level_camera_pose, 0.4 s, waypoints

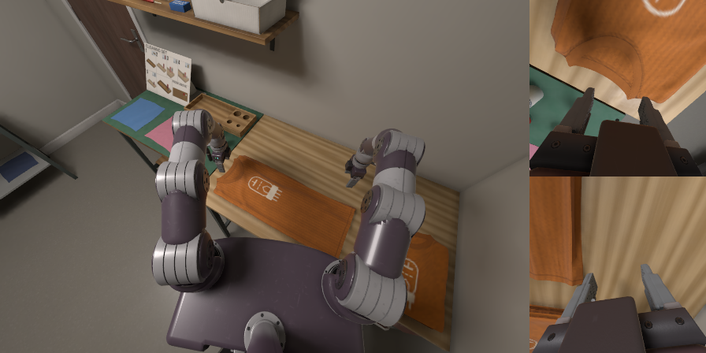R 400 786 483, -1 100 0, 15 0 99, 70. L -205 786 570, 0 100 0, -16 0 -99, 70. Base. Camera 1687, 0 85 53, 100 0 0
R600697371499600500515500599070 L449697393500600500484500401070 B500500500

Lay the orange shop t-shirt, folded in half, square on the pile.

R600696371499600500515500599070 L449697392 B495468547
